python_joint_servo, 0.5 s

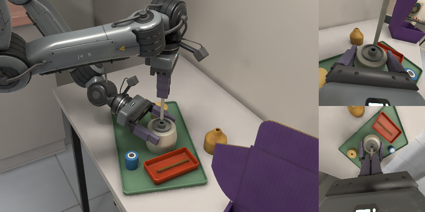R joints -7 -6 -21 106 -36 -104 -111, 338 -43 190, 0 0 -100, -23 -97 0, 7. L joints -21 -10 -15 64 -15 26 155, 344 -46 63, 86 -46 -23, -47 -88 0, 84. Torso joints 727. Base. Camera 319 -773 704, 1 79 -61, 100 1 4
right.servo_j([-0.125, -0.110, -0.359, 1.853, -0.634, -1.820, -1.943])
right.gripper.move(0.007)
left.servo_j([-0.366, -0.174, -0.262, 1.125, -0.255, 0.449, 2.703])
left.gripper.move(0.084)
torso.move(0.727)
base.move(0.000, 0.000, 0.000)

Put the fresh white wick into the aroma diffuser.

right.servo_j([-0.111, -0.077, -0.378, 1.800, -0.635, -1.761, -1.912])
right.gripper.move(0.005)
left.gripper.move(0.071)
